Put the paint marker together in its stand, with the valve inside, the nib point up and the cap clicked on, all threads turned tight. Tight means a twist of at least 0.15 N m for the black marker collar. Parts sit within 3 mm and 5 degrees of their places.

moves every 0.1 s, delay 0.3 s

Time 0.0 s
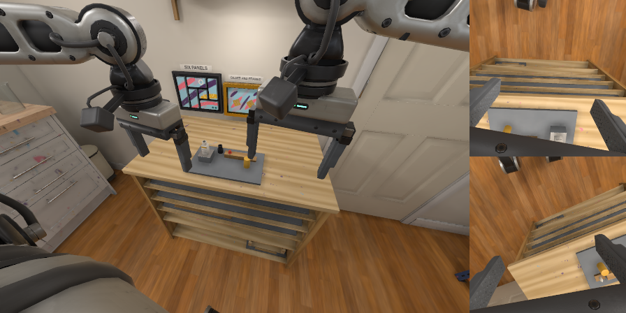C541 R522549302500600500408500540110e586506271 L462559316500600500409500540110e393504293 E524541

hold
B500500503
B502500510
B504500520
B506500531
L499500500 B507500540
R499500500 B508501549
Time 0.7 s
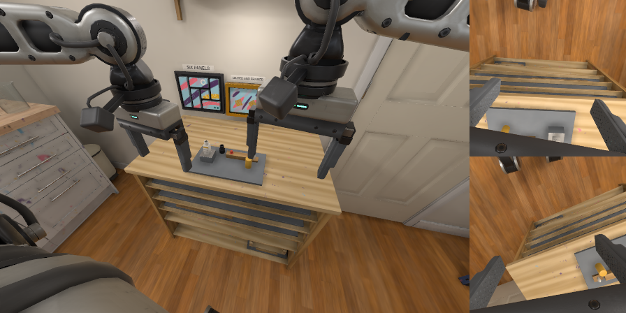C540 R522549302500600500408500540110e586506271 L462559316500600500409500540110e393504293 E524541

B510501557
B512501564
B513500570
B513501575
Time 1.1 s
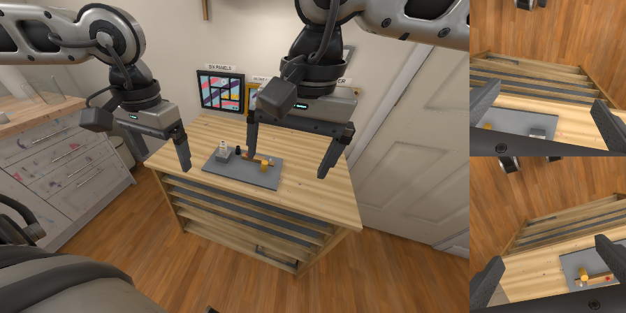C541 R522549302500600500408500540110e586506271 L461559316500600500409500540110e393504293 E524541

R499500500 B513501578
L499500500 B514501580
B514501581
B514501580
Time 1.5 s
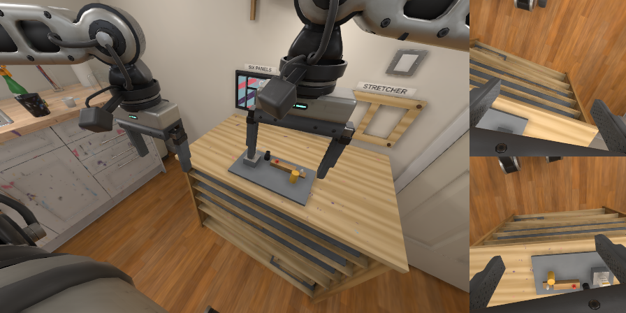C541 R522549302500600500408500540110e587506268 L461559316500600500409500540110e395504295 E524541

B514501578
B513501576
B512501571
B512501565
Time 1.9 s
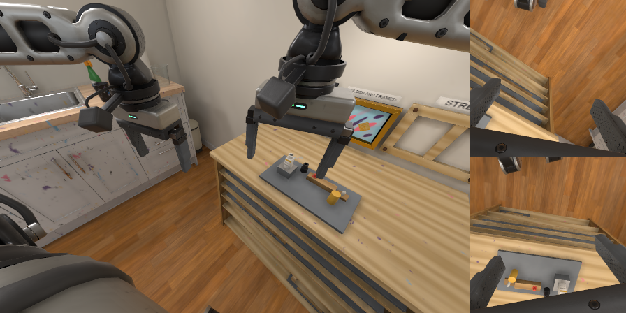C541 R522549303500600500408500540110e587506268 L461559316500600500409500540110e395504295 E524541

B511500558
B509500551
B507500542
B506501533
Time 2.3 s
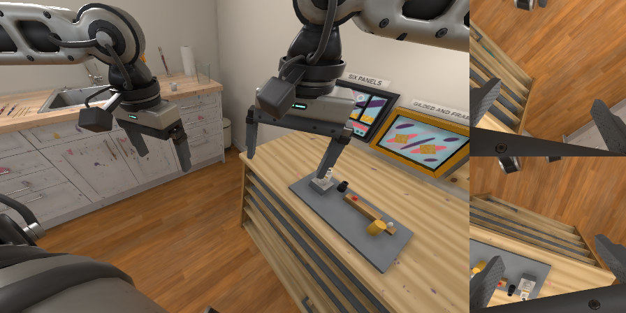C541 R522549303500600500408500540110e586506271 L461559316500600500409500540110e393504293 E524541

R501500500 B504500523
L501500500 B502500513
R501500499 L502500500
L501500500
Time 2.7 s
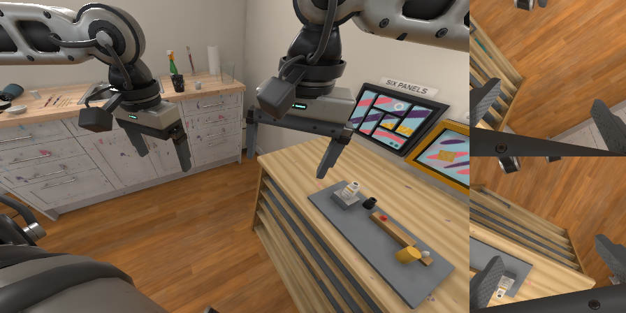C541 R522549303500600500408500540110e586506270 L461559316500600500409500540110e393504293 E524541

R500500500
hold
hold
E494500
E473500
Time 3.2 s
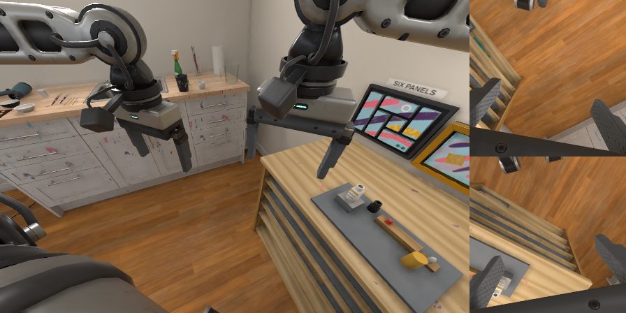C541 R522549302500600500408500540110e586506271 L462559316500600500409500540110e393504293 E524541

E440500
E406500
E380500
E369500
E372500
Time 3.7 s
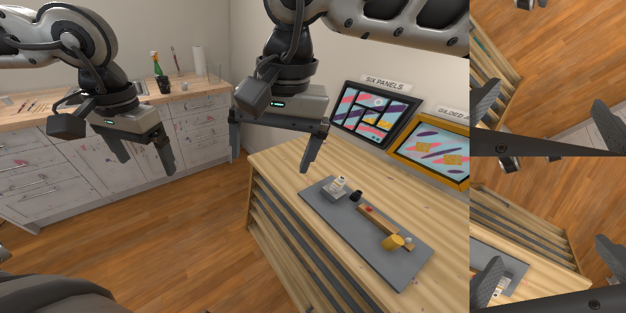C541 R511549305500600500404500527110e579506283 L450559309500600500404500527110e385504277 E516541

E392500
E425500
hold
hold
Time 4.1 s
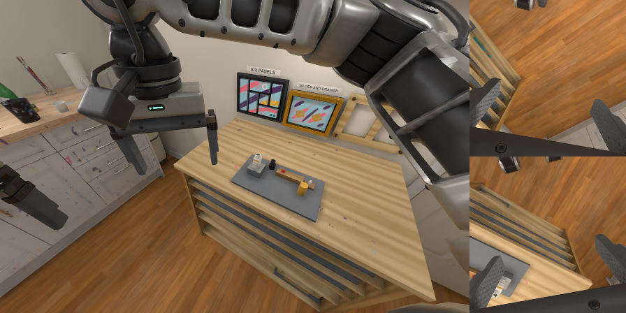C541 R471549300500600500404500473110e541506316 L416559272500600500404500473110e378504211 E484541

hold
hold
hold
hold
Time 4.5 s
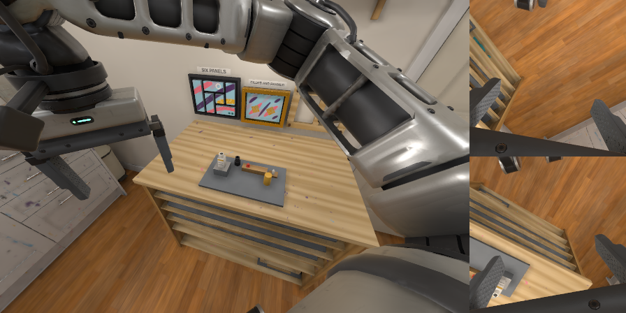C541 R458549293500600500411500455110e523506322 L410559255500600500411500455110e384504188 E473541

hold
R508508511500500500460
R516517523500501500460
R522524533500501500460
R525527537500501500500
R526528539500501500460
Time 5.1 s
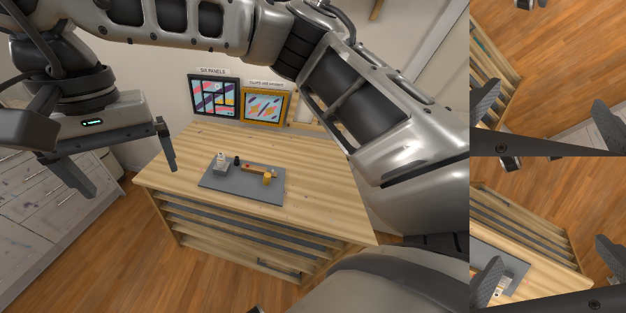C540 R460552296500600500411500455110e525507324 L409560255500600500411500455110e384504188 E473541

R526528539500501500460
R526528539500501500466
R526528538
R526528538501501499500e531514502
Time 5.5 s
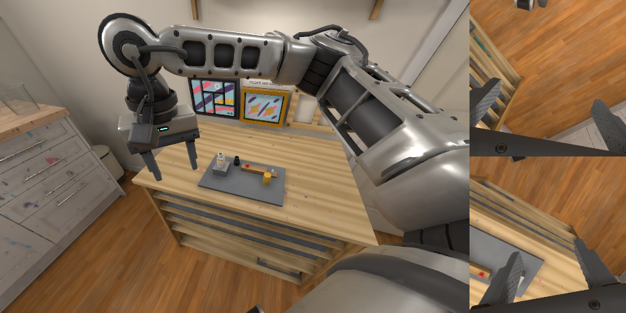C541 R471563312499600500410499456048e538515329 L409559255500600500411500455110e384504187 E473541

R526528539501502499500e527513500
R526527539e525514499
R526528538500501500500e523515498
R526527538e522513497
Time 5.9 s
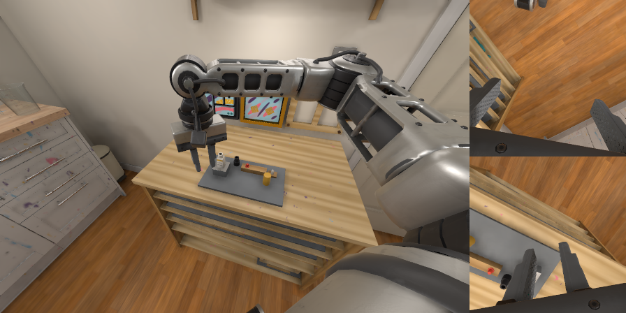C541 R482576328500600500409500458028e553524331 L409560255500600500411500455110e384504187 E473541

R526528538500501500500e518512497
R525528539
R526528539500502500500
R526528539
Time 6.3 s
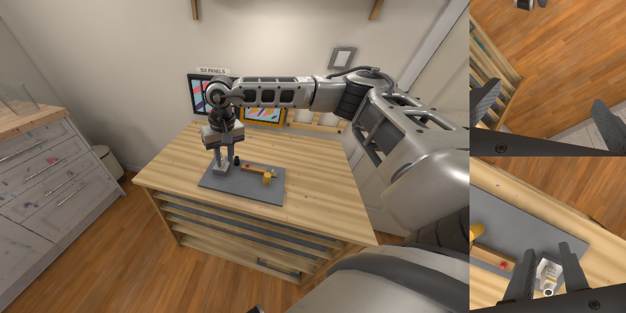C541 R493587345500600500409500459028e563529331 L409560255500600500411500455110e384504187 E473541

R525528538501501500500
R525529537501501500500
R524528534
R517525525500501500500
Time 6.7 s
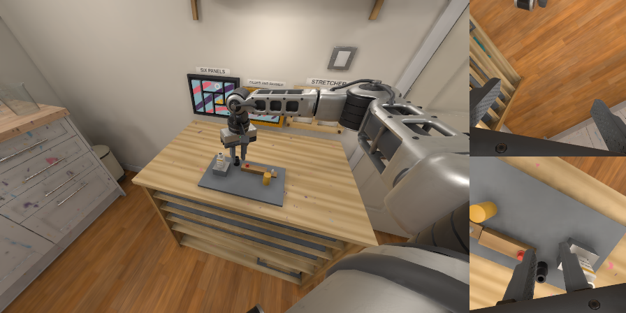C541 R504600362500600499408500461028e568535330 L409559255500600500411500455110e384504187 E473541

R510519516
R504510507
R501503502501500500500
hold
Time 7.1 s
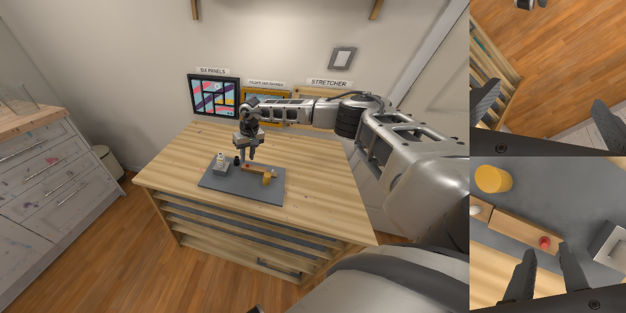C541 R513611374500600499407500462028e567540329 L409559255500600500411500455110e384504187 E473541

hold
R499508499
R499516499
R500519499
